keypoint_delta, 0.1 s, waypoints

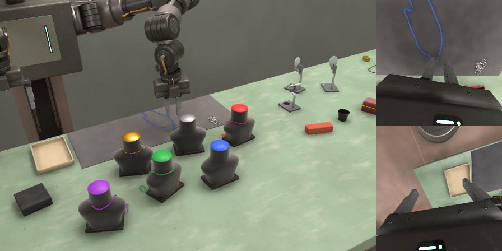R -537 531 974, 0 100 0, 92 0 40, 110. L -71 634 1103, 0 100 0, 97 0 25, 23. Camera 684, -2 53 85, 100 3 0

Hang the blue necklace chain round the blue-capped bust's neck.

R500500500 L499502501
